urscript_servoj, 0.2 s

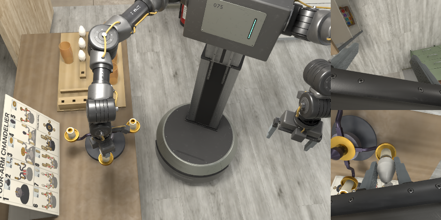R joints 89 22 -105 53 -77 8 164, 650 -295 197, 0 0 -100, 67 74 0, 34. L joints 133 34 -123 105 -75 32 155, 506 291 444, 0 0 -100, 0 100 0, 110. Torso joints 896. Base. Camera 1109 33 1369, -52 -13 -85, -34 94 6
servoj([1.5543, 0.3848, -1.8240, 0.9308, -1.3524, 0.1369, 2.8649]) # right
rq_move(175) # right
servoj([2.3246, 0.5972, -2.1475, 1.8325, -1.3103, 0.5555, 2.6994]) # left
rq_move(0) # left
set_torso([0.896])
set_base([0.000, 0.000, 0.0000])

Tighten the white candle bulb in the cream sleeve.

servoj([1.5535, 0.3836, -1.8232, 0.9280, -1.3531, 0.1367, 2.8702]) # right
rq_move(142) # right
set_base([0.000, 0.000, 0.0001])
